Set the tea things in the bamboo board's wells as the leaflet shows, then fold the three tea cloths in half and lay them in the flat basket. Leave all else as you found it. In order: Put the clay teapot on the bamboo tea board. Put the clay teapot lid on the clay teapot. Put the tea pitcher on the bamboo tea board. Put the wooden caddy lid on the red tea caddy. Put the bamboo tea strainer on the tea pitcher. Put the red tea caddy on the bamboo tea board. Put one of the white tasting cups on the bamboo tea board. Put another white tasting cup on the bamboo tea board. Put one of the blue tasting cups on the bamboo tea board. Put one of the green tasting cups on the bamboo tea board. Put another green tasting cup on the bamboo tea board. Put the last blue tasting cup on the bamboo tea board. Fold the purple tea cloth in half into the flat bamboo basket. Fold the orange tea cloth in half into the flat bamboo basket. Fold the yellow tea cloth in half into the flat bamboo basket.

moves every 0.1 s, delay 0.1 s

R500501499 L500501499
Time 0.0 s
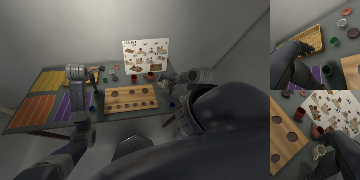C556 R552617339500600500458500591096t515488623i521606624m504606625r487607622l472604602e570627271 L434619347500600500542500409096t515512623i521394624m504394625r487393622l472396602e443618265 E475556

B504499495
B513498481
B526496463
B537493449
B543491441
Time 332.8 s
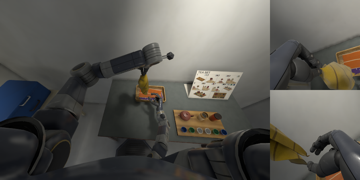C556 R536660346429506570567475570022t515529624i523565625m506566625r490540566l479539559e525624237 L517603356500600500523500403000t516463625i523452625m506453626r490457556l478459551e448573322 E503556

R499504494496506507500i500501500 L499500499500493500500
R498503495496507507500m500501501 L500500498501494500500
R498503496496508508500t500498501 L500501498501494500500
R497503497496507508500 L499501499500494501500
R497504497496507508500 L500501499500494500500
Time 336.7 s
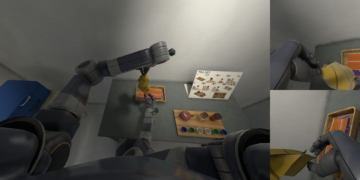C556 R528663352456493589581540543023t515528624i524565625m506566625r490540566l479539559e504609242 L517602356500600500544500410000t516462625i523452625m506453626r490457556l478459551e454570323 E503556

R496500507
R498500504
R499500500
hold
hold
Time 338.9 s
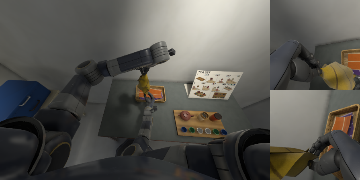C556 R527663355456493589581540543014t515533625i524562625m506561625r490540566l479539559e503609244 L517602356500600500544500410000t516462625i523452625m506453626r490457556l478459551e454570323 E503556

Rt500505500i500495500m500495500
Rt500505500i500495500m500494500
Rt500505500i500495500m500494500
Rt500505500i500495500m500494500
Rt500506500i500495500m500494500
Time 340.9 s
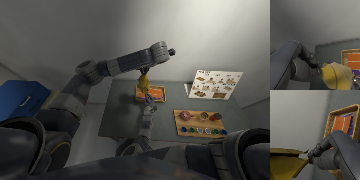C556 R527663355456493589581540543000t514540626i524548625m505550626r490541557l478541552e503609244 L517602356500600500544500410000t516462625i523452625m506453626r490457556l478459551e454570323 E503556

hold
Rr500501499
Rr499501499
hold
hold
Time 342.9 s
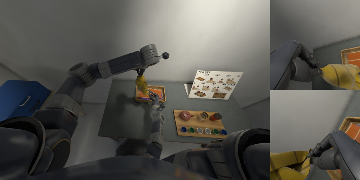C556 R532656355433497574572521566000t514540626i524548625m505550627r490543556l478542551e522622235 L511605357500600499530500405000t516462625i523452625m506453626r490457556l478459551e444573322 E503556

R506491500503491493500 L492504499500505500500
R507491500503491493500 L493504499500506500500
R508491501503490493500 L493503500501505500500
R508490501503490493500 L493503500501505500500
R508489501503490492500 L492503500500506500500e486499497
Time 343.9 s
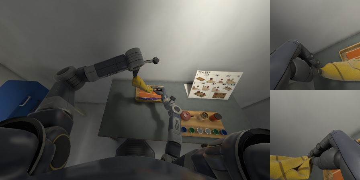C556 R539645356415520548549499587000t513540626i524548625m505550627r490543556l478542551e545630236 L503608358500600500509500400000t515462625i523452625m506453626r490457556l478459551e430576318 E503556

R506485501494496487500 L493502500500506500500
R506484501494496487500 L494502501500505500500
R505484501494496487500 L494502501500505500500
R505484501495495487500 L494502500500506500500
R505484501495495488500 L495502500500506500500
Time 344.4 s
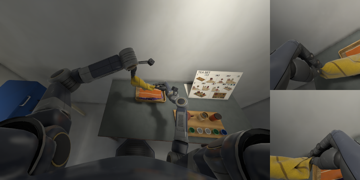C556 R542637357419546537541498591000t513540626i524548625m505550626r490543556l478542551e555631239 L499609359500600500499500400000t515462625i523453625m506453626r490457556l478459551e424577316 E503556

R504485502494496488500 L495502500500506500500
R504485502494496487500 L495502501500506500500
R504485501494496487500 L496502501500506500500
R503485501495495487500 L496502500500506500500
R502485501496495487500 L497502500500505499500e493499497
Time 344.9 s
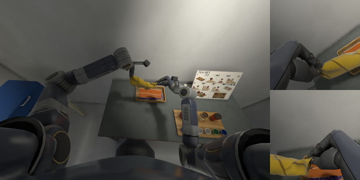C556 R545629358430567525533499594000t513540626i524548625m505550626r490543556l478542551e572629249 L497610360499600500487500401000t515462625i523453625m506453626r490457556l478459551e420578314 E503556

R501486501497493487500 L497502500500504500500
R501487501498491486500 L498502501501504500500
R501488501499491486500e528485523 L498502501500503500500
R500488500500491486500 L498502500500503500500
R500489500499491486500 L498502500500503500500
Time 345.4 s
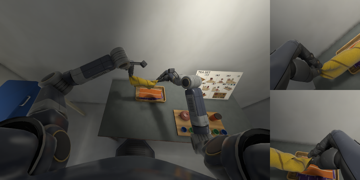C556 R546622358448584513518495598000t513540625i524548625m505549626r490543556l478542551e587622261 L496610361500600500481500402000t515462625i523453625m506453626r490457556l478459551e417578312 E503556

R500490500499491486500 L499502500500503500500
R499490500499491487500 L499502501500503500500
R499491500499492487500 L499502500500503500500
R499492500500493488500 L499502500500503500500
R499492500500493489500 L500501500501503500500
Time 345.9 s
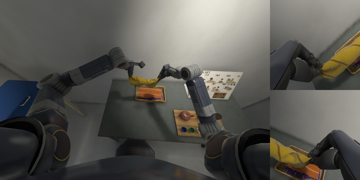C556 R547617359469595505501495600000t513540625i524548625m505549626r490543556l478542551e595614273 L495611361499600500475499403000t515462625i523453625m506453626r490457556l478459551e416579311 E503556

R499492500499493489500 L500501500500502500500
R499492500499493489500 L500502500500502500500
R499493500500493490500 L500502500500502500500
R499494499500494491500 L500502500500502500500
R499495499499495491500 L500501500500502500500
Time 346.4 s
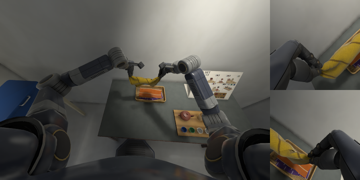C556 R547613359488599502488497599000t513540625i524548625m505549626r490543556l478542551e598606281 L496612362499600500471499404000t515462625i523453625m506453626r490457556l478459551e416579311 E503556

R499495499499495492500e505486512 L500501500500502500500
R499496499500495493500e505487509
R499496499500496494500 L500501499501502500500
R499498499500498496500
hold
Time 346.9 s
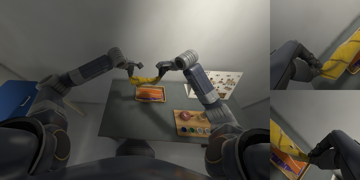C556 R547611359500600500480500598000t513540625i524548625m505549626r490543556l478542551e600600286 L496612362499600500468500405000t515462625i523453625m506453626r490457556l478459551e415579310 E503556

hold
hold
hold
R501501498
hold
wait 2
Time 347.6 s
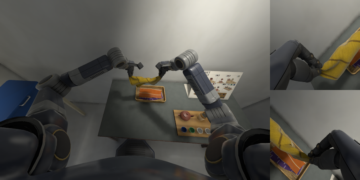C556 R547611359500600500480500598000t513540625i524548625m505549626r490543556l478542551e600601286 L496612362499600500468500405000t515462625i523453625m506453626r490457556l478459551e415579310 E503556

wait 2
L500503499499499498500
L500506498499498496500
L501510498499496493500
L501512498499495491500
L502514498499495489500
L502516497499494488500e494519485
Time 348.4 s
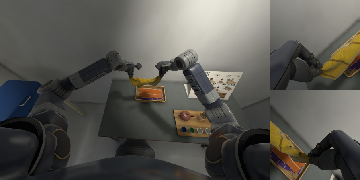C556 R547611359500600500480500598000t513540625i524548625m505549626r490543556l478542551e600601286 L497617362511599499474502403000t515462625i523453625m506453626r490457556l478459551e413587306 E503556

L502517497498494488500
L502517497498494488500
L502517497498494488500
L502516497499494488500
L502516498499494488500
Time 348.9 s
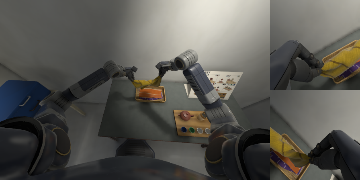C556 R547611359500600500480500598000t513540625i524548625m505549626r490543556l478542551e600601286 L499625361531595498484503401000t515462625i523453625m506453626r490457556l478459551e412596298 E503556

L502517497498494488500
Ri497492496 L502518497498494488500
L502517497499494489500e503519479
L502516497499494490500
L502514498499495491500
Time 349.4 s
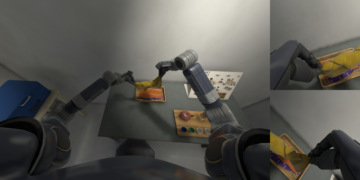C556 R547611359500600500480500598000t513540625i523548625m505549626r490543556l478542551e600601286 L501634360553584500498502400000t515462625i523453625m506453626r490457556l478459551e413610284 E503556

L502510498499496493500
L501506498499498495500i497510496
L500504499t502484493i499503498m499503496r500501502l500501501
Lt500499498i501489502m500490499r500501504l501501503
Lt500510499i500484500m500482500r500503507l501502507
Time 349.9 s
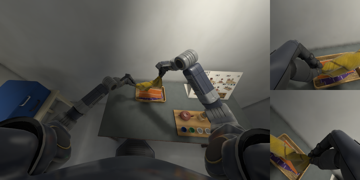C556 R547611359500600500480500598000t513540625i523548625m505549626r490543556l478542551e600601286 L502638360561579501502500400000t515462624i524452625m506452625r490458557l478459552e414614280 E503556

Lt500514501i500483501m500481501r500502508l500501505
Lt500512501i499487500r500501505
Li500494500m500496500r500500502l500500502
Lt500501500r500500501
Lr500500501
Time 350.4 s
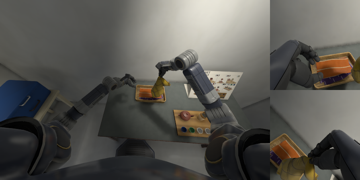C556 R547611359500600500480500598000t513540625i523548625m505549626r490543556l478542551e600601286 L502638360561579501502500400027t515474624i524433626m506432625r490460565l478461558e414614280 E503556

Ll501500501
hold
hold
hold
L498501498500499498500
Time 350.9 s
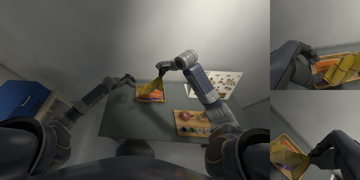C556 R547611359500600500480500598000t513540625i523548625m505549626r490543556l478542551e600601286 L502638360561579501502500400026t515474625i524433625m506432625r490460566l479461559e414614280 E503556

L496503497501498496500
L493505495501497493500
L490506494501496491500
L488507494501495489500
L488508494501495488500e500509471
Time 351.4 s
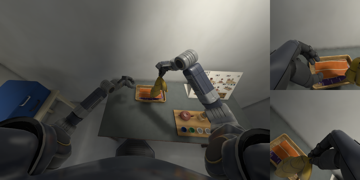C556 R547611359500600500480500598000t513540625i523548625m505549626r490543556l478542551e600601286 L499639359570571506508501400026t515474625i524433625m506433625r490460566l479461559e415619268 E503556

L489509494501495488500e499506472
L490509493502494488500e499505474
L492511492502494488500e499503476
L495514492502495488500e497501481
L499518491503495488500e495498486
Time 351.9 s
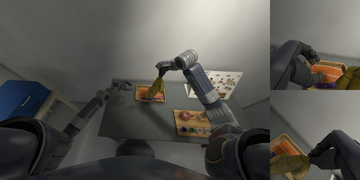C556 R547611359500600500480500598000t513540625i523548625m505549626r490543556l478542551e600601286 L494644356583553516518501402026t515474625i524433625m506433625r490460566l479461559e414621254 E503556

L502520489503495488500
L504521489503495488500
L505523489503494489500
L505523489503494489500
L505522489503495488500
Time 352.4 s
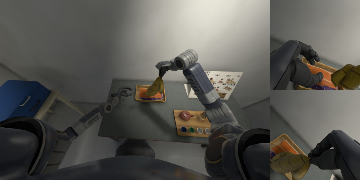C556 R548611359500600500480500598000t513540625i523548625m505549626r490543556l478542551e600601286 L496654351590533528529501404026t515474625i524433625m506433625r490460566l479461559e410618255 E503556

L505520490504495489500
L505517491503495491500
L504512493502497493500
L502508495502499495500
L501505497501499498500
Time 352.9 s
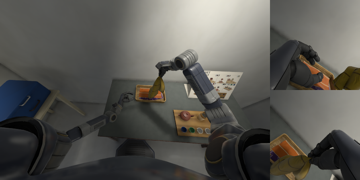C556 R547611359500600500480500598000t513540625i523548625m505549626r490543556l478542551e600601286 L498662347592515536536500407026t515474625i524433625m506433625r490460566l479461559e413619260 E503556

hold
L500500499
hold
hold
hold
